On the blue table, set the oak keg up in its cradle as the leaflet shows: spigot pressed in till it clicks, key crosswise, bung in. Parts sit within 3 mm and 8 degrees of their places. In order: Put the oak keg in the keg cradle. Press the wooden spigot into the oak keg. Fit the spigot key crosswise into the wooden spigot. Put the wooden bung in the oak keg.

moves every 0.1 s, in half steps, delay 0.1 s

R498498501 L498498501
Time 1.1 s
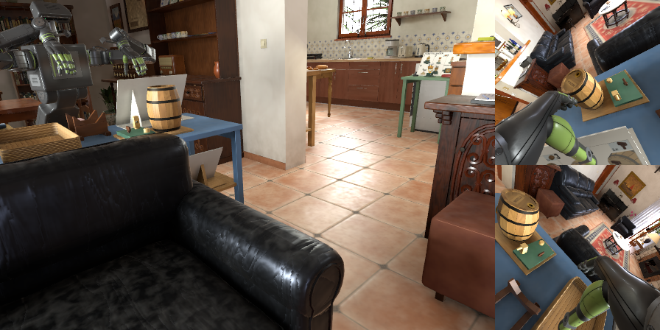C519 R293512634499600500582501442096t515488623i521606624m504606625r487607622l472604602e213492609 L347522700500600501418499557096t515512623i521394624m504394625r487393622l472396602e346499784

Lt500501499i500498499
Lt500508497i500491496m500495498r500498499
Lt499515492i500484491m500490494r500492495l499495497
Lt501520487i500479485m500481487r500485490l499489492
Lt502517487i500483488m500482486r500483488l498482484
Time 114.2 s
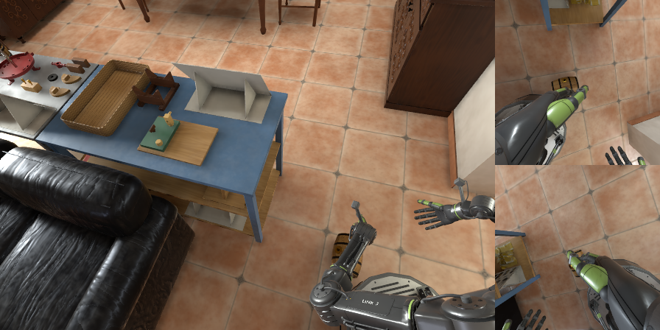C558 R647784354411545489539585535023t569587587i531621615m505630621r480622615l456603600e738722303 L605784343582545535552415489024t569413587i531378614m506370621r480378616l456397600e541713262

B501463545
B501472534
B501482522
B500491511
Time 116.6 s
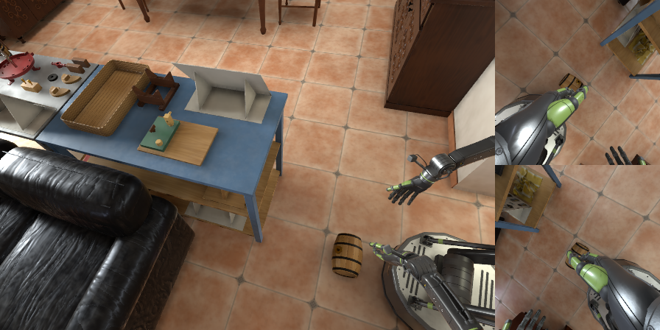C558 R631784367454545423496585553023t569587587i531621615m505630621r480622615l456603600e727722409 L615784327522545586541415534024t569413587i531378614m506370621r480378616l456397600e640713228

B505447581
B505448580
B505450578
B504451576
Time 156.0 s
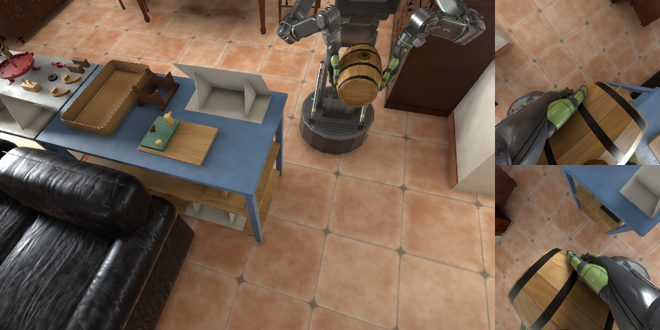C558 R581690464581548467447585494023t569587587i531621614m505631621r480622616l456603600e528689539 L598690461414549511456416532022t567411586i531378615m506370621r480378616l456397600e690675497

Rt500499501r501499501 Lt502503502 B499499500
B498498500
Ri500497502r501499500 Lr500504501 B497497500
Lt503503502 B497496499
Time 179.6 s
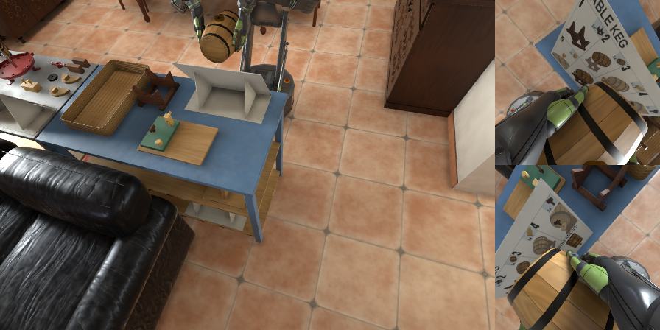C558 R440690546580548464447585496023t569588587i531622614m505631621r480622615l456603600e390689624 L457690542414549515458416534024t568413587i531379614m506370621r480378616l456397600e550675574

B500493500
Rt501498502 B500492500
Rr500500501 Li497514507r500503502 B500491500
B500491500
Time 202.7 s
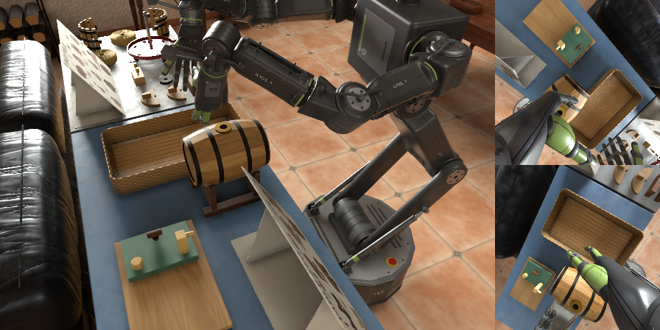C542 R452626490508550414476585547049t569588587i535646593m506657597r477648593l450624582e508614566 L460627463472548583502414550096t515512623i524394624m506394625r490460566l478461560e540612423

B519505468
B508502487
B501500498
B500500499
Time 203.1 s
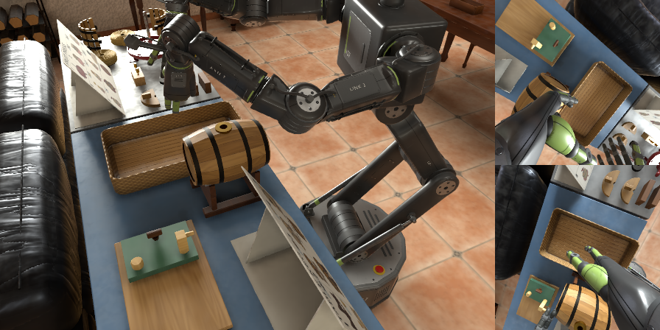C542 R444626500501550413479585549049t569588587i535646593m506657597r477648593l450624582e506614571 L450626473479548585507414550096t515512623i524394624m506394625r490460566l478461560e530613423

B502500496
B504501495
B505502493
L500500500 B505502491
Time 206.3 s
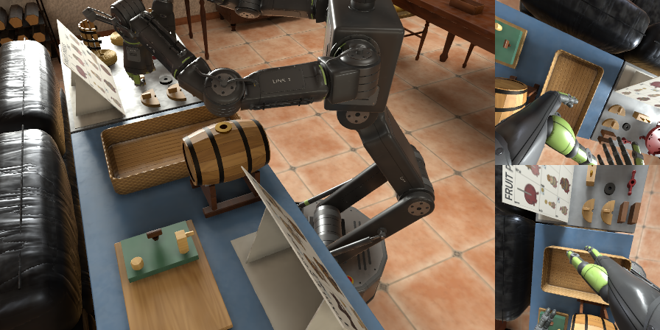C542 R423626535478550416492585553049t569588587i535646593m506657597r477648593l450624582e501614587 L422626507501548588519414547096t515512623i524394624m506394625r490460566l478461560e486612439

B502501496
B503501494
B504501494
B505501493
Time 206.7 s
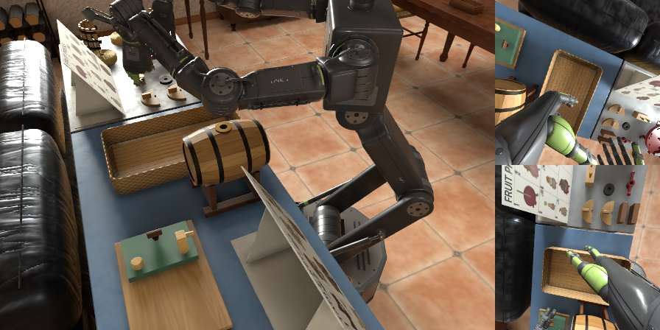C542 R423626537477550417493585553049t569588587i535646593m506657597r477648593l450624582e501614587 L421626509503548588520414547096t515512623i524394624m506394625r490460566l478461560e484612441

B505501492
B504501492
B504501493
B504502494
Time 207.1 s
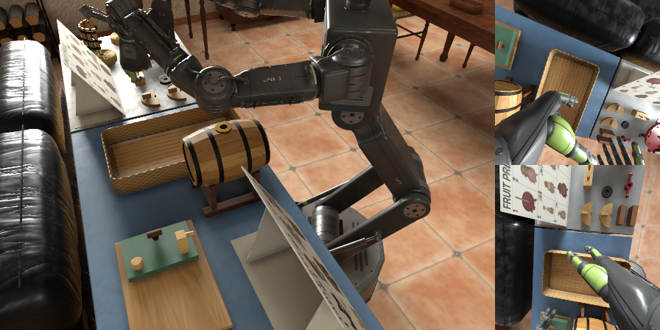C542 R421626540475550417494585553049t569588587i535646593m506657597r477648593l450624582e501614589 L419626512505548588521414546096t515512623i524394624m506394625r490460566l478461560e480612443

B504502494
B503501495
hold
B501500499
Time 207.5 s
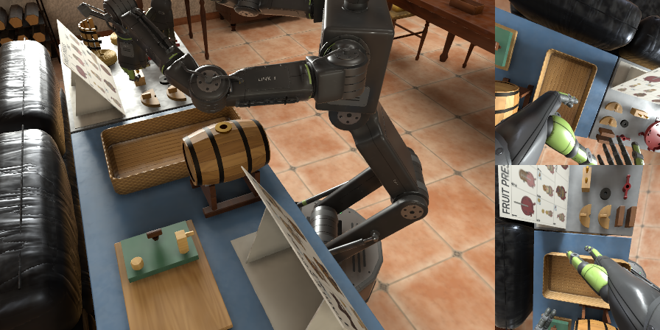C542 R420626542474550418495585553049t569588587i535646593m506657597r477648593l450624582e501614590 L418626514506548588522414546096t515512623i524394624m506394625r490460566l478461560e478612444

hold
hold
hold
hold
L508504485500508506500t500489501i500508501m500507500
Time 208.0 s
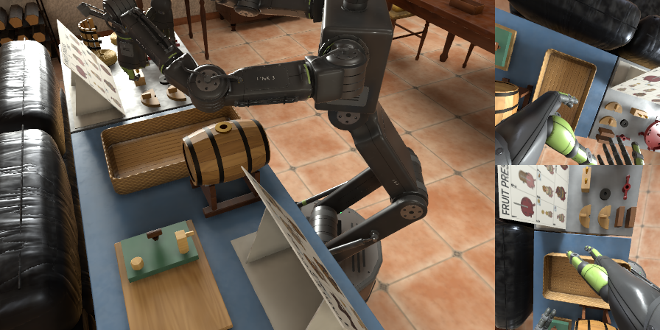C542 R420626542474550418495585553049t569588587i535646593m506657597r477648593l450624582e501614590 L418626515506548588522414546096t515512623i524394624m506394625r490460566l478461560e478612444

L512510468496518511500t500483501i500515501m500513500
L518518445494528518500t500485501i500514501m500513501
L522526428494538524500t500487500i500512500m500513501
L525530418494544526500t500486500i500512500m500512500
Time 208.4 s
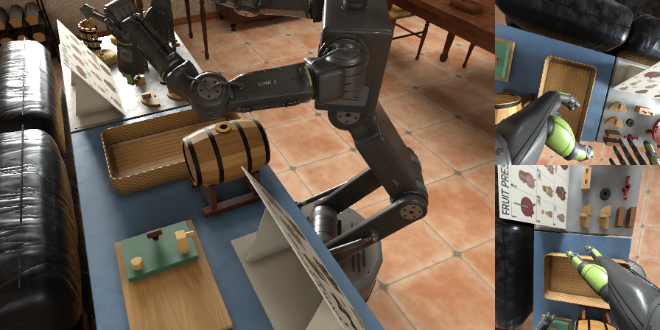C542 R420626543474550417495585553049t569588587i535646593m506657597r477648593l450624582e501614590 L421630506515552584538418543073t515496624i524409626m506407625r490460566l478461560e480617432

L525530418494544526500t500494500i500511500m500512500
L526530420494544526500t500495500i500505500m500505500
L527530421494546526500t500497500i500504500m500505500
L527530421492546528500m500504500
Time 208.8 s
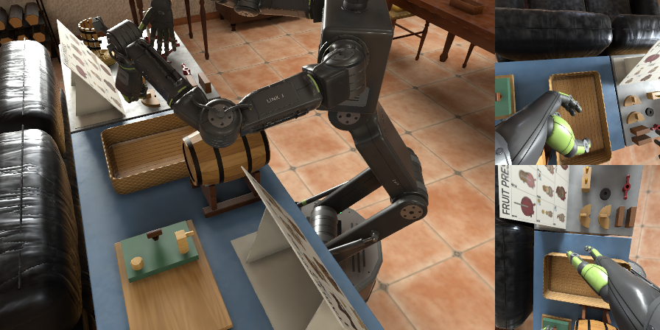C542 R420626542474550418495585553049t569588587i535646593m506657597r477648593l450624582e501614590 L427638487531560573566431529052t515487624i524421626m506419626r490460566l478461560e488623417

L527530421492544528500t500497500i500503500
L527530421494544526500t501487498i499508499m500507498r500500497l500500498e541510444
L527530421494546526500t500499500i499500500m501500500r500499500l501500500e544508447
L529530423492546528500i500498500r500500501e545508451
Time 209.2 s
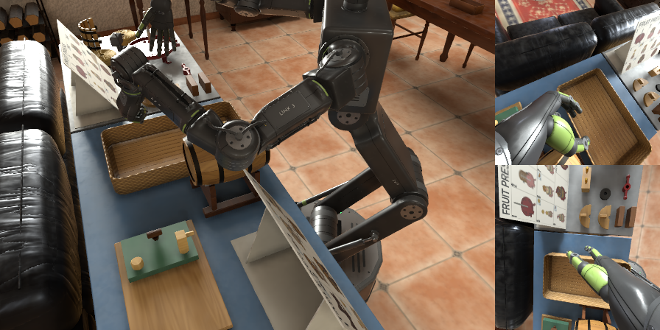C542 R420626542474550418495585553049t569588587i535646593m506657597r477648593l450624582e501614590 L432645468540571558585448505037t516478624i523427625m506426624r490460565l478461559e498626404

L530530421492544528500t499506501m500497501l500500501e546506452
L530530421492544528500e550504454
L530530421492546528500
L530530421491544526500t500501500
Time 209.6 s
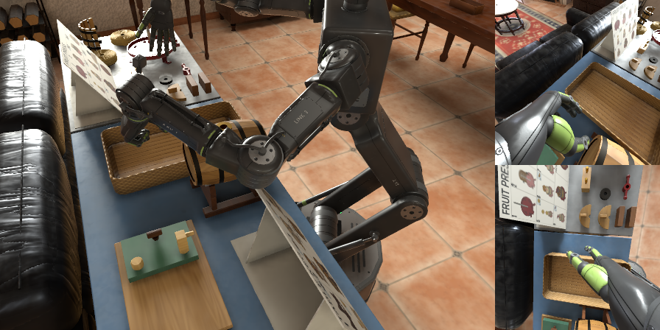C542 R420626542474550418495585553049t569588587i535646593m506657597r477648593l450624582e501614590 L439653450540583539591466477045t515483624i524423625m506423625r490460566l478461560e509627393

L530530421492544528500
L530530421492546528500
L532530420492546528500
L533532422494544526500
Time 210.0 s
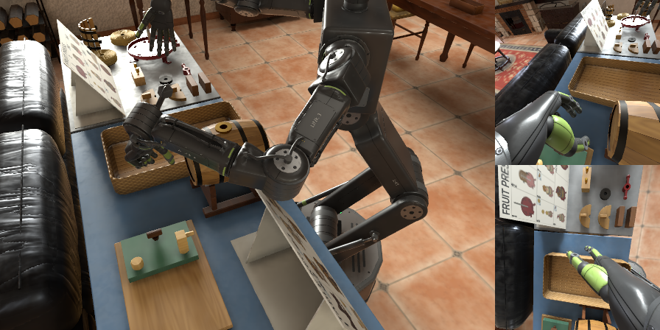C542 R420626542474550418495585553049t569588587i535646593m506657597r477648593l450624582e501614590 L445661431533592521584482448046t515484624i524423625m506423625r490460566l478461560e521625385

L533532422494544526500
L532530420492546528500
L532532420491546526500
L530540427491544526500
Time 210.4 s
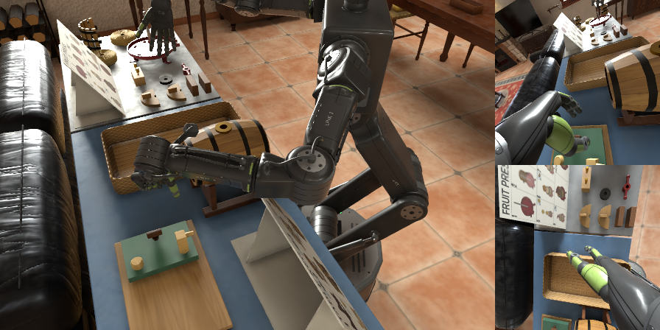C542 R420626542474550418495585553049t569588587i535646593m506657597r477648593l450624582e501614590 L451668413518598508564494423046t515484624i524423625m506423625r490460566l478461560e530620380

L525544437492542525500
L519542455494532521500
L512536477496522514500
L505520490498512507500
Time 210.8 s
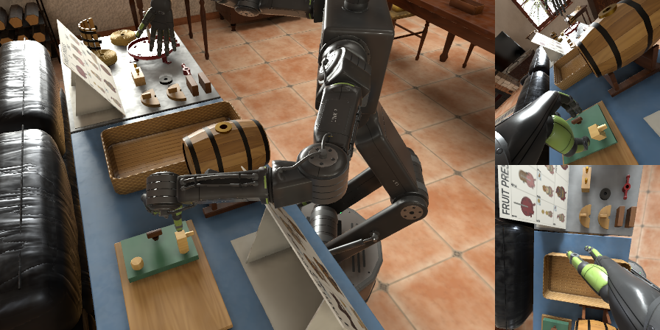C542 R420626542474550418495585553049t569588587i535646593m506657597r477648593l450624582e501614590 L455678400502600500541499409046t515484624i524423625m506423625r490460566l478461560e534619379

hold
L503498503
hold
hold
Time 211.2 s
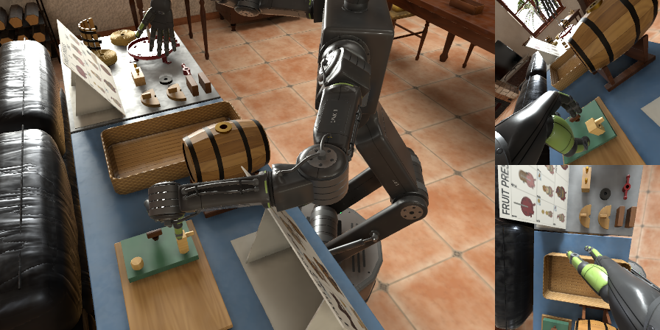C542 R420626542474550418495585553049t569588587i535646593m506657597r477648593l450624582e501614590 L455680399501600500538500408046t515484624i524423625m506423625r490460566l478461560e534619379

hold
hold
L501496504
hold
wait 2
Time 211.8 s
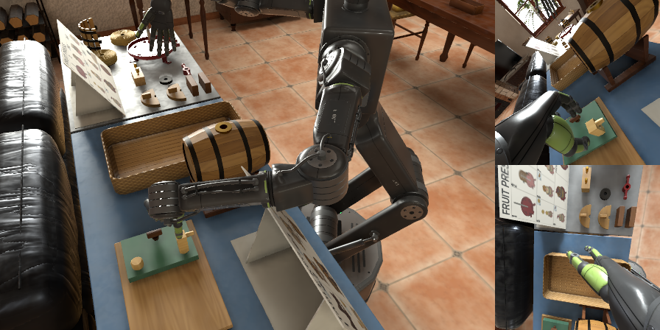C542 R420626542474550418495585553049t569588587i535646593m506657597r477648593l450624582e501614590 L454680400501600500538500408046t515484624i524423625m506423625r490460566l478461560e534619379

L505508503t500496500i500502500m500502500r500500499
L507522505t501490499i500505500m500504499r500500498l501500498
L508538506500498500500t500496500i500502500m500502500r500500499l501500500
L508548506501498502500t500502500r500500501
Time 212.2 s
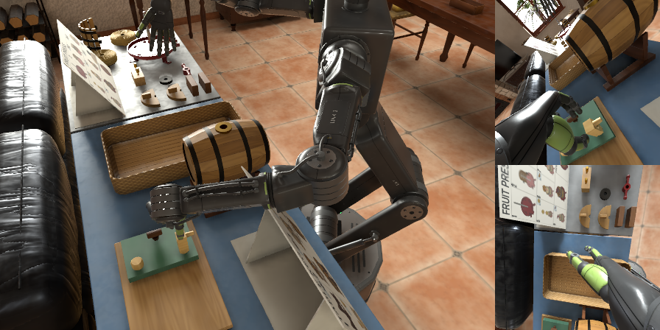C542 R420626542474550418495585553049t569588587i535646593m506657597r477648593l450624582e501614590 L455685401501600500539500408036t516477624i524426625m506426625r490460565l479461559e534620379

L508546506i500498500r500500501l500500501
L505538503m500499500
L503526503
L503516503e493508504
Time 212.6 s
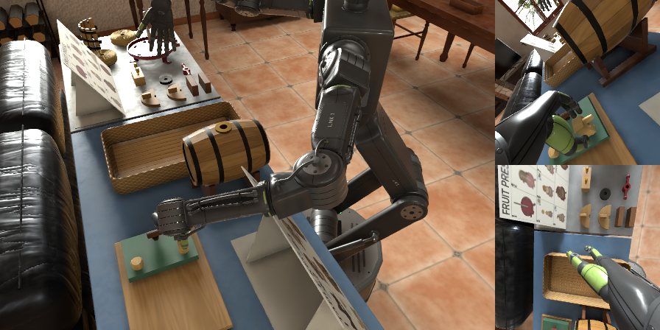C542 R420626542474550418495585553049t569588587i535646593m506657597r477648593l450624582e501614590 L456694401500600501539501408042t515482624i524425625m506425625r490460566l479461560e533624380

Le496500501
L503498500
hold
L501496502
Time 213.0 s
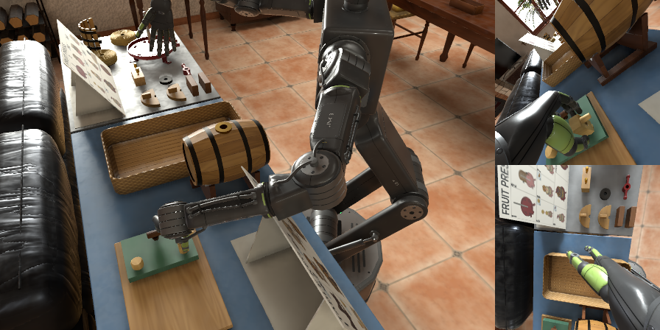C542 R420626542474550418495585553049t569588587i535646593m506657597r477648593l450624582e501614590 L456695401500600501539500408042t515482624i524425625m506424625r490460566l479461560e533624380

Lt500495500i500505500m500505500
hold
Lt500495500i500505500m500505500
Lt500496500i500505500m500505500
Lt500496500i500505500m500505500
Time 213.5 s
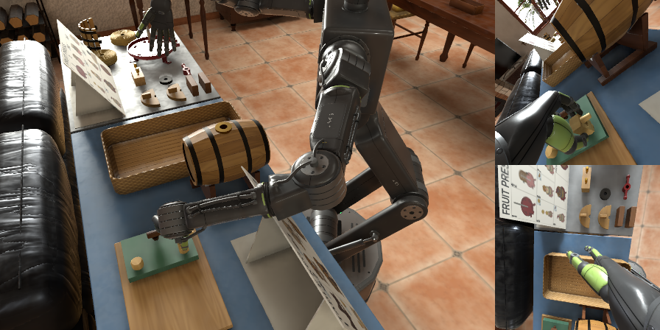C542 R420626542474550418495585553049t569588587i535646593m506657597r477648593l450624582e501614590 L456695401500600501539500408032t515477624i524430625m506430625r490460566l479461560e533624380

Lt500496500i500505500m500505500
Lt500496500i500505500m500505500
Lt500496500i500505500m500505500
Lt500494499i499503499m500503499
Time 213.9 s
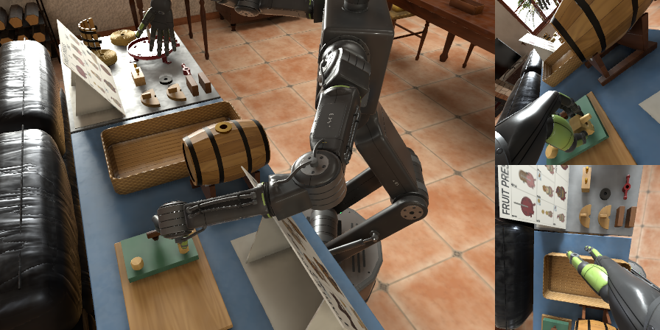C542 R420626542474550418495585553049t569588587i535646593m506657597r477648593l450624582e501614590 L456695401500600501539500408024t515474625i524435626m506435626r490460566l479461560e533624380

Lt502479494i498509497m500508496r500500498l500500498
Lt503467486i498515494m499514493r500500497
Lt504464484i498517493m499516492r500500497l501500497
Lt504464484i498519493m499517492r500500497
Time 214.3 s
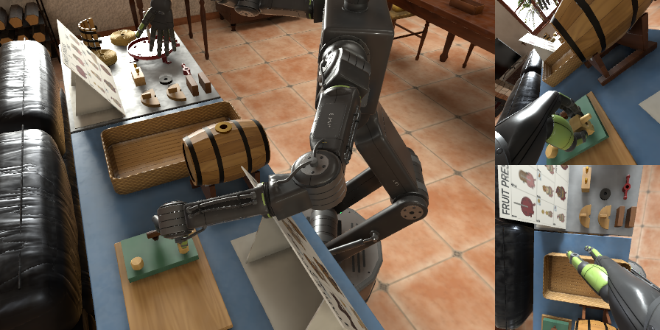C542 R420626542474550418495585553049t569588587i535646593m506657597r477648593l450624582e501614590 L456695401500600501539500408020t515471624i524436625m506436625r490460564l479461558e533624380

Lt504465485m500518492r500500497l501499497
Lr500500497
Lr500500497l500500498
Lr500500497l500500498
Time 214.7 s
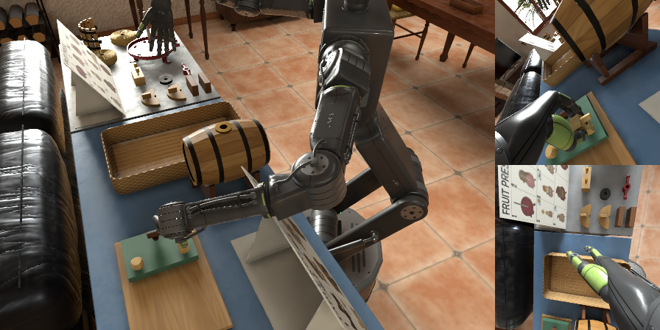C542 R420626542474550418495585553049t569588587i535646593m506657597r477648593l450624582e501614590 L456695401500600501539500408020t516471624i525437625m507436625r490460560l479460555e533624380

Ri499493509m500494507r500494507l501496505
Rm500487514r501488513l503491510 L503488500r500499498l500499498
Ri499494508m500489512 L503478500
Ri499495505m500495505r501495505l501496504 L503464503
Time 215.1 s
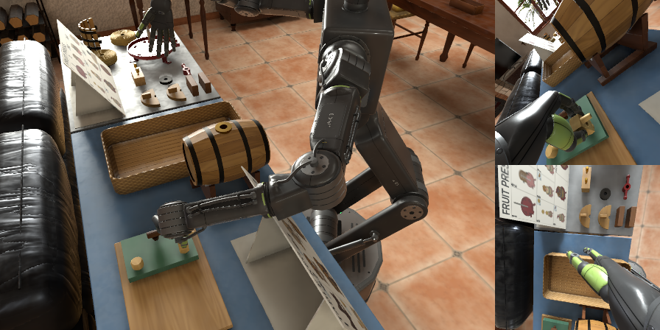C542 R420626542474550418495585553041t569588587i534640601m506648608r478640603l452617590e501614590 L456694401500600501539500408020t516471624i525437625m507436625r490460558l479460552e533623380

R504496502501498502500m500497502r500497502l500498502 L502452506r499499499l500499499
R504494502505492506500l500499501 L502436509498502507500
R503492500511486509500m500499501r500499501 L505422515499504514500
R502488499517480514500i500499501 L507408523498506523500r500498499
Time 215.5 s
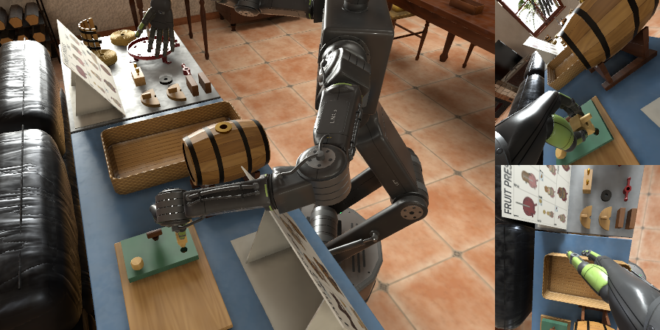C542 R420625542476552418491583555037t569588587i533636605m506644611r478635607l453614592e501613590 L456683402497600500538501407020t515471624i525437625m507436625r490459557l478458551e537615378

R502486496521474519500 L508396530498508528500
R503486497524470522500i500499501 L507392533498508528500
R503484497524470522500 L506392534498508528500
R502484496524472522500 L506394534499508530500
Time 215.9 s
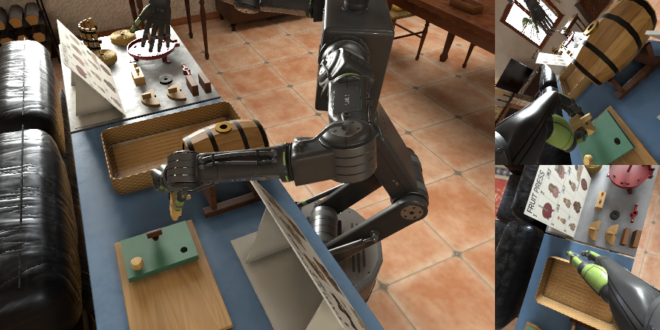C542 R421623541484562423467570564037t569588587i533635606m506644612r478636607l453614593e501610590 L456660409476597499532506405020t516471624i525437625m507436625r490457556l478458551e546598377

R502486496524472522500 L507394533498508531500
R503486497524472522500 L507396533496508530500
R503486497521474519500 L508404530498508525500
R503488497517480514500 L504424523500506521500
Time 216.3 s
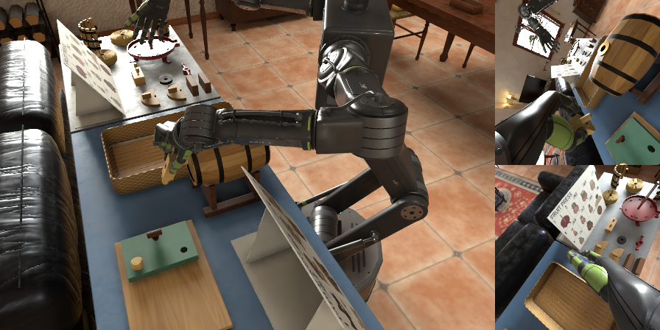C542 R421621541488573433443550565036t569588587i533635606m506644612r478636607l453614593e501608591 L456637416455589498524510403020t516471624i525437625m507436625r490457556l478458551e554591378

R502492499512486511500 L503450516499504514500
R502496499 L502474509
R503498500501498502500
L501498502501500502500t505465484
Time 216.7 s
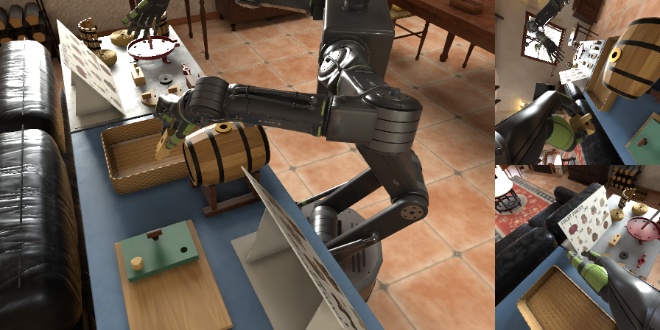C542 R421620540489577438434542563036t569588587i533635606m506644612r478636607l453614593e502608592 L456628418448585499521512403020t516471624i525437625m507436625r490457556l478458551e556590378

hold
hold
hold
R503498503 B495497506
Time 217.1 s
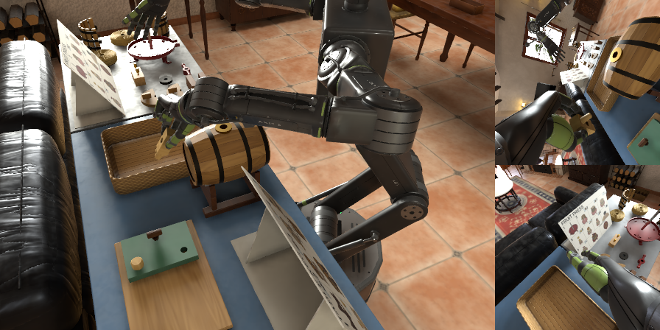C542 R421620540489578438434541563036t569588587i533635606m506644612r478636607l453614593e502608592 L456628418447585499521512403020t516471624i525436625m507436625r490457556l478458551e556590378

B486491518
B477484531
B469477542
B461471552
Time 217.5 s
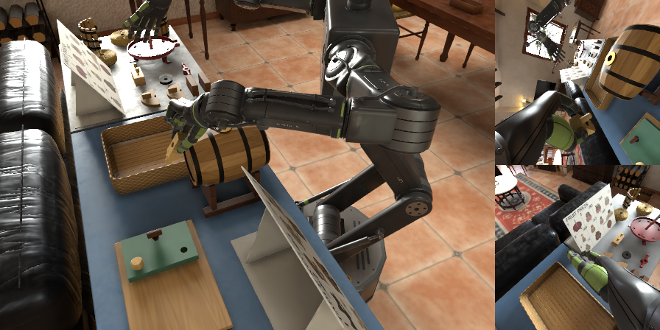C542 R426620533494578437430542558036t569588587i533635606m506644612r478636607l453614593e505608591 L469629414448585496527512405020t516471624i525436625m507436625r490457556l478458551e578589382

B455467560
B451464566
B449462569
B449461570
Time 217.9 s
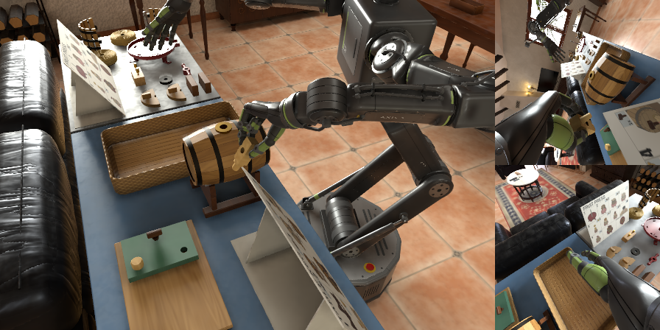C542 R447620517506578437421542544036t569588587i533635606m506644612r478636607l453614593e513608587 L512628408449585486545512411020t516471624i525436625m507436625r490457556l478458551e625590397

B450462568
B453465564
B458469558
B464474549
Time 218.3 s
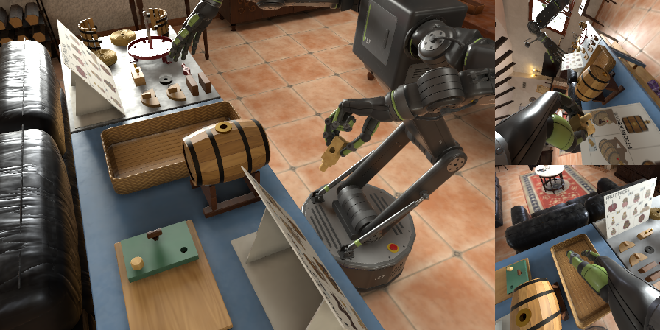C542 R471620504518577439413541527036t569588587i533635606m506644612r478636607l453614593e521608585 L557628411453585476562512422020t516471624i525436625m507436625r490457556l478458551e668590422

B470479540
L497500500 B479485528
B489492515
hold
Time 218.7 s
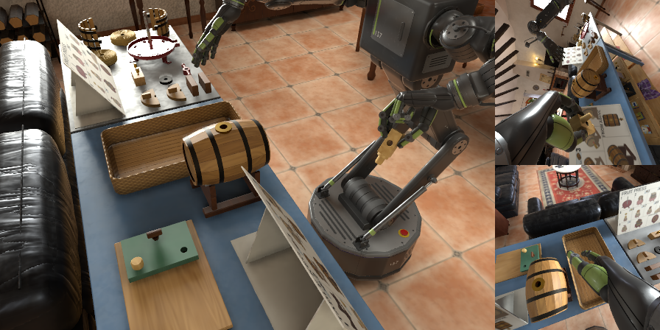C542 R485619499525578442411541517036t569588587i533635606m506644612r478636607l453614593e525608585 L581628416456585471570512430020t516471624i525436625m507436625r490457556l478458551e687590436

hold
hold
hold
hold
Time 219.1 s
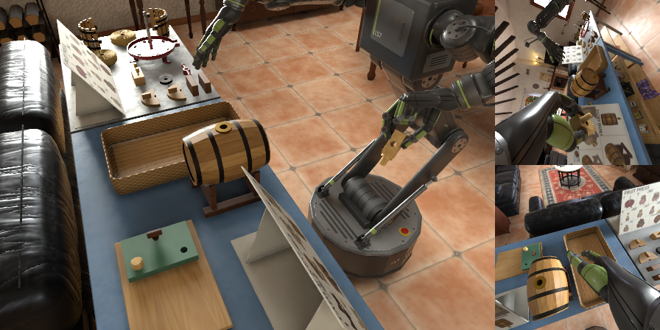C542 R484621498525578442411542517036t569588587i533635606m506644612r478636607l453614593e525608585 L580629414456585471570512430020t516471624i525436625m507436625r490457556l478458551e687590436

hold
hold
hold
hold
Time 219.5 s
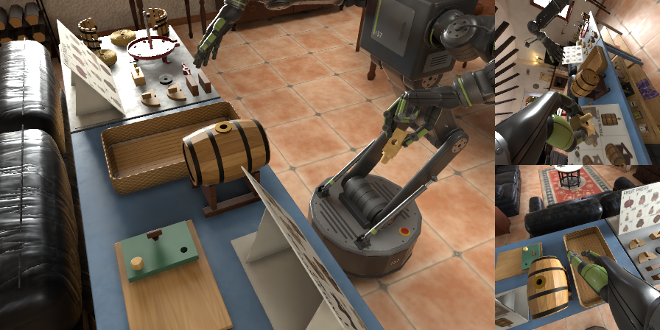C542 R485620499525577442411542517036t569588587i533635606m506644612r478636607l453614593e525608585 L581628415456585471570512430020t516471624i525436625m507436625r490457556l478458551e687590436

hold
R503500497501494507500 L493510519495502507500t506465485i496519493
R502506490505486515500 L482526537489506515500
R502514477507478523500 L469546556480508525500
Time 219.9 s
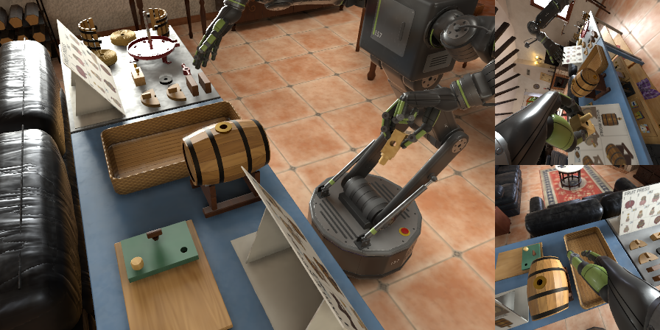C542 R485621498524579444409538515036t569588587i533635606m506644612r478636607l453614593e525608585 L579630417453583469569513429020t517471624i525436625m507436625r490457556l478458551e688591436

R503518466508472530500 L456564572473512533500
R503520463510468533500 L448574581472514535500
R501520465512466535500 L448574581470512536500t502464484m498516493
R503520466510468533500 L450572580470512536500
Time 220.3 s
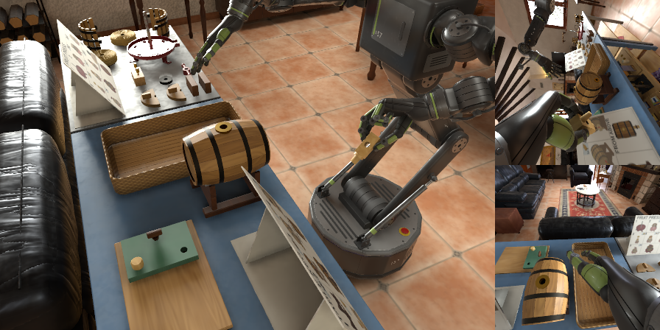C542 R484625490516587454401516495036t569588587i533635606m506644612r478636607l453614593e526609582 L568644432432562460559513420020t519471624i524436625m507437625r490457556l478458551e685598433

R505518466509468535500 L450572577472512535500
R505518466509468535500 L449572578473514536500
R504520465509468535500 L447574583473514536500
R504524465509468535500 L447574583472514535500t501465484e408598479
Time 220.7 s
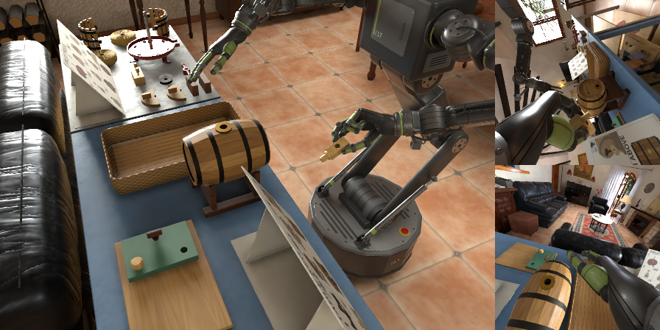C542 R484631482502593464405491471036t569588587i533635606m506644612r478636607l453614593e526611579 L556660449415531458547510412020t519471624i524436625m505437625r490457556l478458551e670616425

R507526465510468533500 L447574583472512535500e400600491
R511536464510468533500 L449566588478510530500
R517550464507468533500 L453562593486506517500
R523562465508470530500 L455552592494502508500
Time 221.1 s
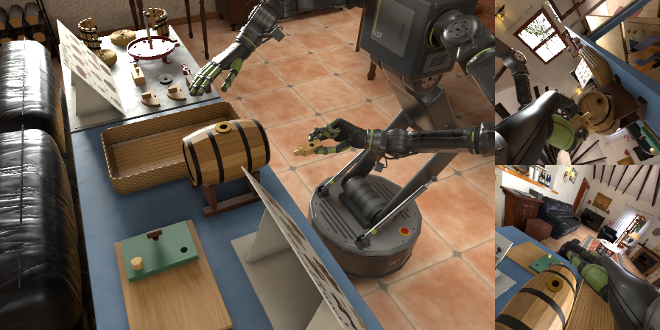C542 R485639474486594470420471447036t569588587i533635606m506644612r478636607l453614593e527616576 L544675467408503462538503408020t518471624i524436625m505437625r490457556l478458551e649638426

R524572469507474526500 L455542583
R517570477506482519500 L450528556t501465484m500516492
R511562488502490511500 L446514520
R507546496 L452504499
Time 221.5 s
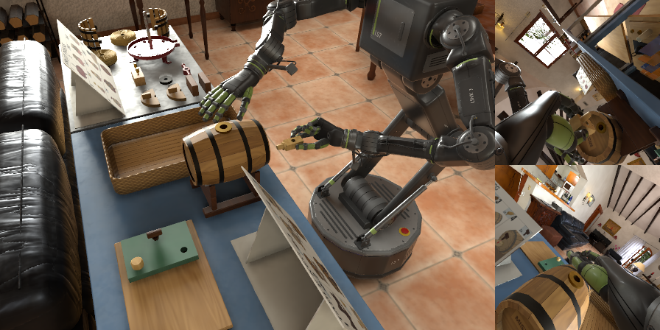C542 R488654467474592472437462433036t569588587i533635606m506644612r478636607l453614593e529623574 L532684482407500462538503407020t517471624i524436625m506437625r490457556l478458551e636650432

R504532502 L464500492
R503514503 L482498494
Lt500465485
hold
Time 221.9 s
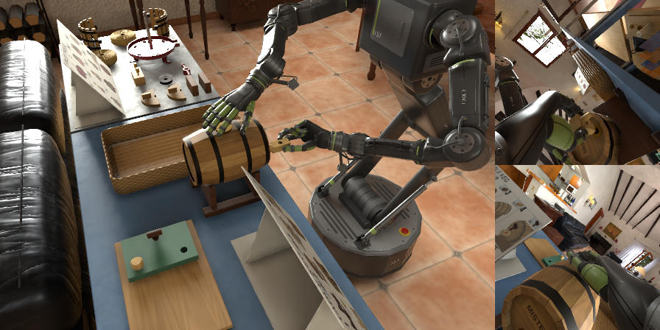C542 R488661467473592471438461432036t569588587i533635606m506644612r478636607l453614593e529626574 L526684480407500462538503407020t517471624i524436625m506437625r490457556l478458551e633651433

R500496503500500500500 L501498502
hold
hold
hold
